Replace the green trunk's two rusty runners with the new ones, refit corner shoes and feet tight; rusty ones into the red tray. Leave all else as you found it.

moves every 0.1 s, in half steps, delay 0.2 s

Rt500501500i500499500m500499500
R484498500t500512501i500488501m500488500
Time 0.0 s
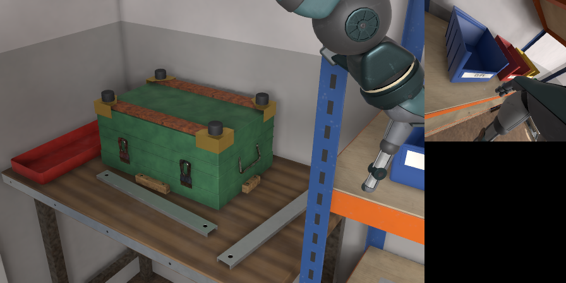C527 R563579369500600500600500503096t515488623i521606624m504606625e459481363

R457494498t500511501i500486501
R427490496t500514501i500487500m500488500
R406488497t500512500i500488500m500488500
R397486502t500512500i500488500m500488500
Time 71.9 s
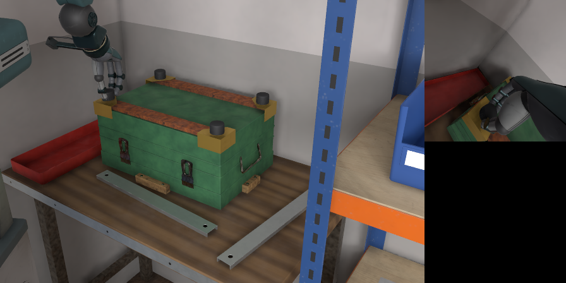C527 R436609526500600500534500594024t515518625i521559626m504554625e425469485

Rt500495500i500506500m500506500
Rt500492499i500516499m500519500
Rt500498500i500512500
Rt500504500
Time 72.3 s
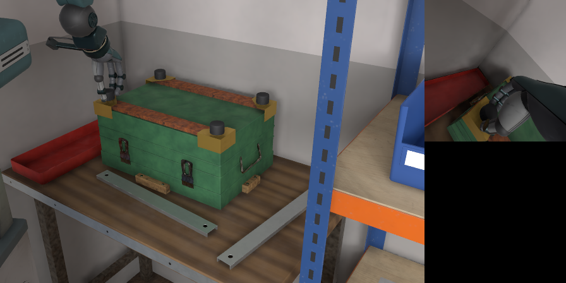C527 R436609526500600499534500594038t515512625i521567626m504563625e425469485

Rt500508500i500501500m500504500
Rt500507500
hold
Rt500503500
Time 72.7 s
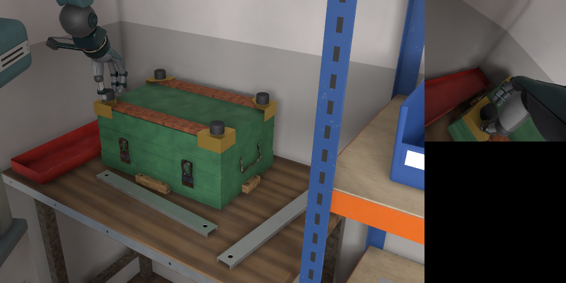C527 R436609526500600499534500594043t515517625i521574625m504575625e425469485

Rt500503500
R503500500500502500500t500503499
R518502494500506500500t500504499
R533502489500510500500
R537502487500510500500
R532502487500508500500t500500501
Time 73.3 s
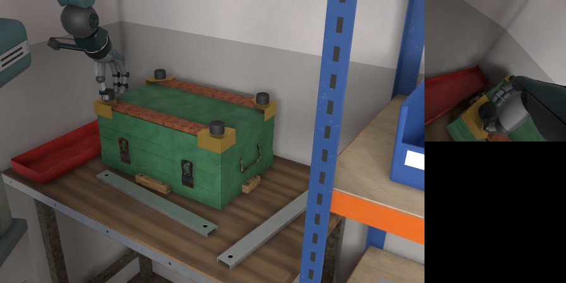C527 R439609525500600500538500593039t515520624i521574625m504575625e427469485

R519500493
Rt500499500
Rt500499500
hold
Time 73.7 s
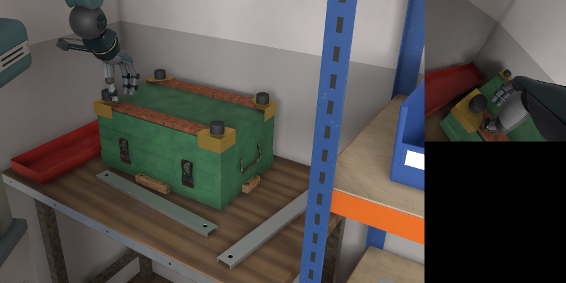C527 R444609523500600500541500591040t515520624i521574625m504575625e430470484

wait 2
R489500488500498500500t500506500i500495500m500496501
R474500481500496500500
R460500501500492500500i500495500m500495500
R454500527500486500500t500503499m500499499
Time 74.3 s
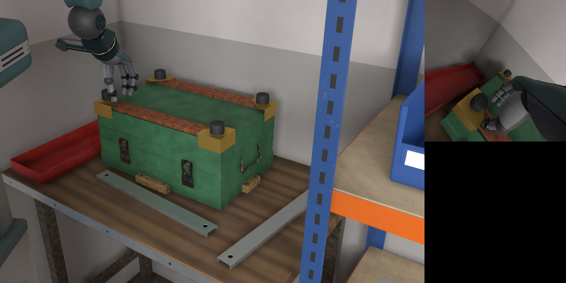C527 R441609521500600499540500592033t515523625i521571625m504572626e429469484

R444502526500484500500t501507499i500495499m500497499
R440500512500484500500t501500500i500499500m500498500
R456500518500488500500t501500500m500501500
R481500529i500502500m501498500
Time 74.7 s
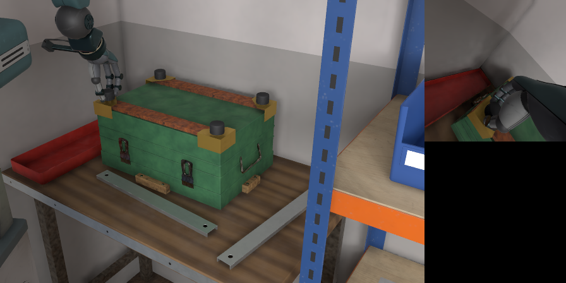C527 R431609525501600500530500595025t515528624i521566625m504570625e422469486

R515500531500502500500
R539500519500508500500m500499500
R542500496500512500500
R538500477500512500500
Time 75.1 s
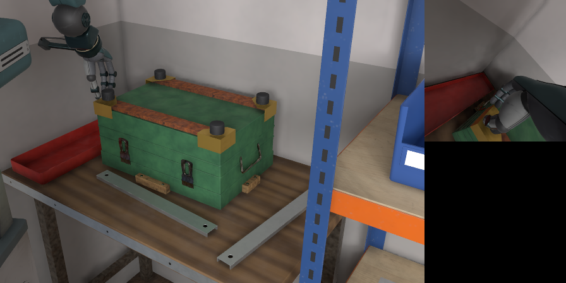C527 R432610530500600499530501595030t519524625i521568625m504568625e422470487

R544500482500510500500
R552500494500510500500t486504500
R545500490501510498500t488511499
R525502474501508498500t495512498
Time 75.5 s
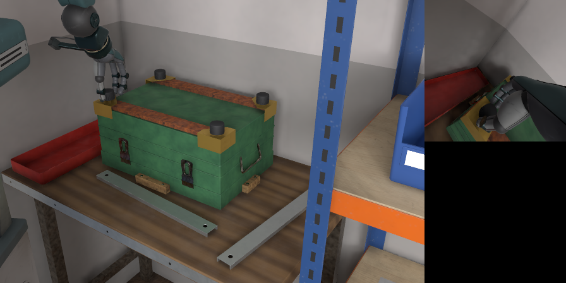C527 R440609527500600499538501593036t515517625i521568625m504568625e427470485

R500498463t499504499
R480498470500498500500t502500500
R463500500500490500500
R453502528500486500500t502492500i500506500m500506500
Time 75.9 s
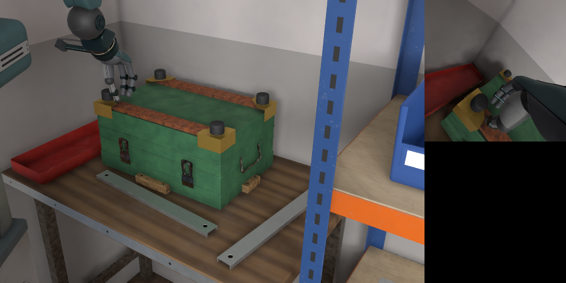C527 R441609521500600500540500592026t513527624i521568625m504568625e429469484

R443500525500484500500t501491500i500508500m500507500
R441500511500484500500m500506500
R457498516500488500500
R482500527
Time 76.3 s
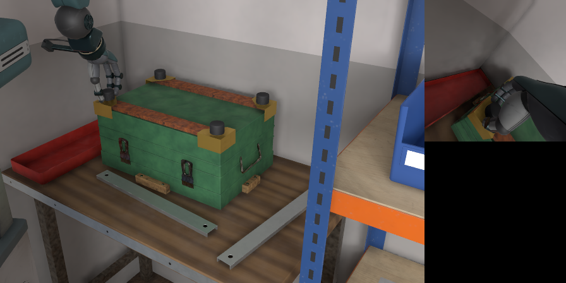C527 R431609525501600500530500595041t515519624i521575625m504575625e422469486

R511500517499502502500
R531498497500508500500
R539496488500510500500
R534498487500510500500
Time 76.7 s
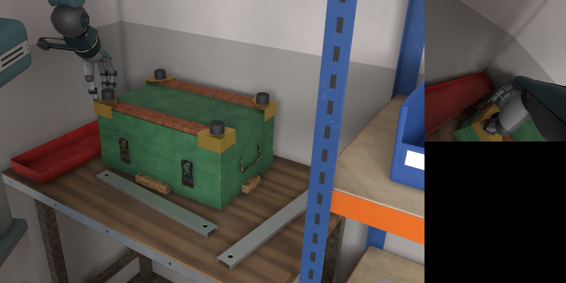C527 R431609528500600499530501595043t515518624i521576625m504576625e422469486

R522500492
hold
hold
hold
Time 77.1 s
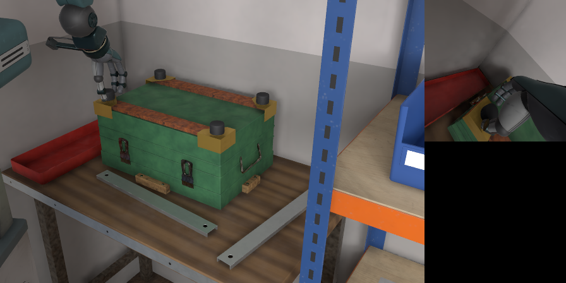C527 R436609526500600499534501594044t515517624i521576625m504576625e425469485

hold
R503500500t500506500i500496500m500495500
Rt500501500
Ri500496500m500495500
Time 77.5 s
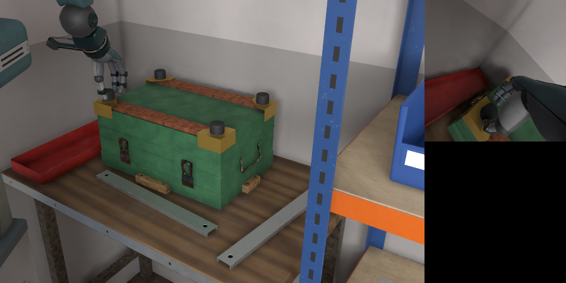C527 R436609526500600499534501594042t515518624i521575625m504575625e425469485

Ri500496500m500495500
Ri500496500m500495500
Ri500496500m500495500
Ri500496500m500495500
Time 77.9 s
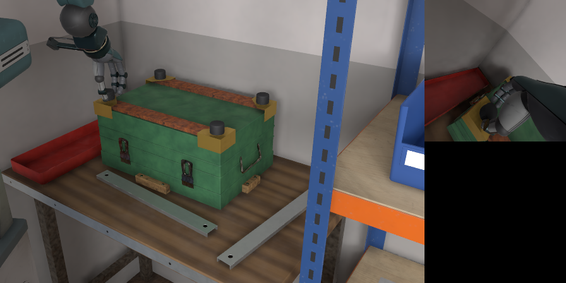C527 R436609526500600499534501594036t515517624i521570625m504568625e425469485

Ri500496500m500495500
Ri500496500m500495500
Ri500496500m500495500
Ri500496500m500495500
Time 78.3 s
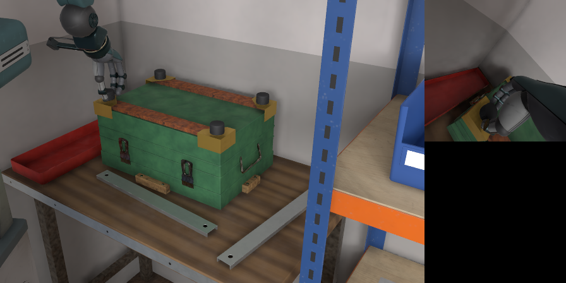C527 R436609526500600499534501594031t515517624i521565625m504562625e425469485

Ri500496500m500495500
Ri500496500m500495500
Ri500496500m500495500
Rt501503500i500499500m500497500
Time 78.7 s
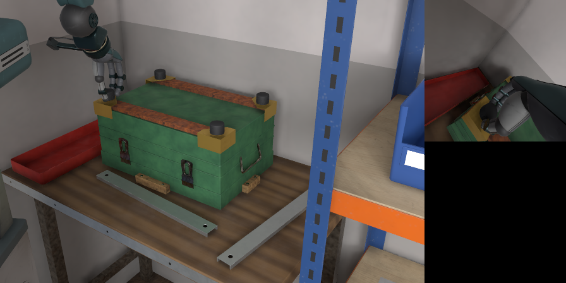C527 R436609526500600499534501594026t515517624i521560625m504555625e425469485

Rt501507499i500499499m500500499
Rt501512499i500497499m500499499
Rt500510499i500496499
Rt500510499i500494499m500497499
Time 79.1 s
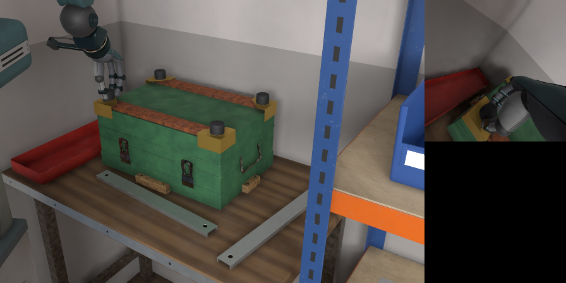C527 R436609526500600499534501594023t515519624i521560625m504554625e425469485

Ri500494498
Rt501509499
hold
hold
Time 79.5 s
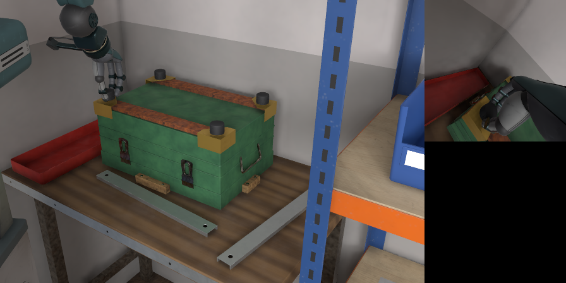C527 R436609526500600499534501594022t514519624i521559625m504554625e425469485

R500498500
R500496500
R502494501
R502494501
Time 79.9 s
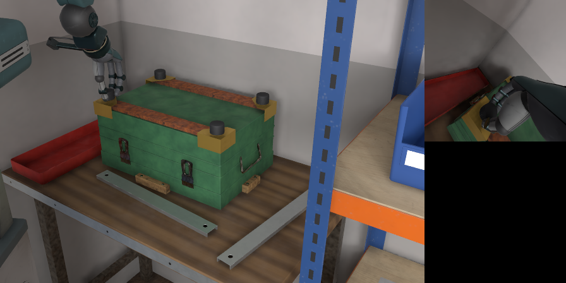C527 R436609526500600499534501594022t514519624i521559625m504554625e425469485

R500494500
hold
hold
hold
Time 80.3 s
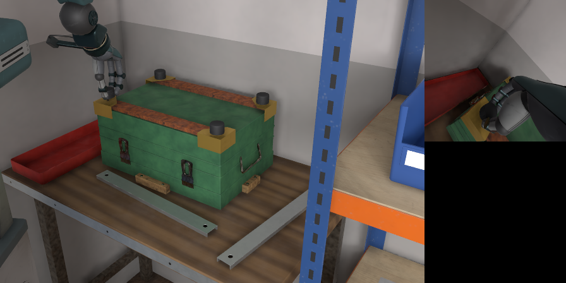C527 R436608526500600499534501594022t515519624i521559625m504554625e425468484

R502486501500502500500
R507474501
R533474501500508500500
R560482503500514500500
R587492505500518500500
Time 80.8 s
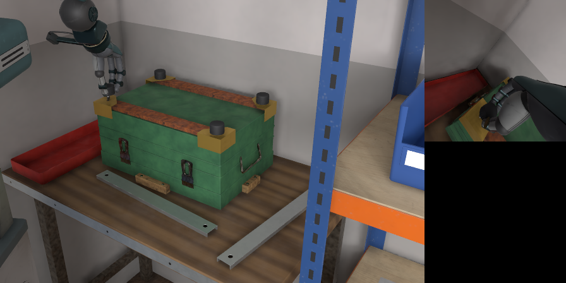C527 R438604526500600499535501594022t515520624i521559625m504554625e425465482

R604498507500522500500
R611500505500522500500
R611500505500520500500
R601504504501518498500
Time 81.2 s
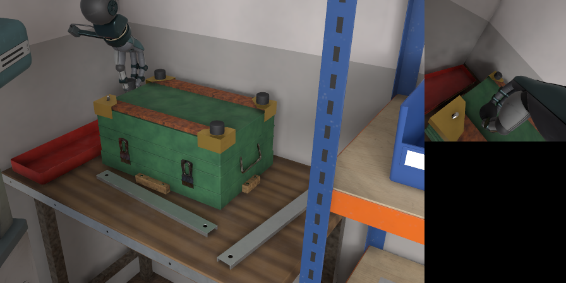C527 R456603528500600499548501588022t515520624i521559625m504554625e434466478

R582508501501514498500
R554516501500508500500
R528524500500504500500
R513530497
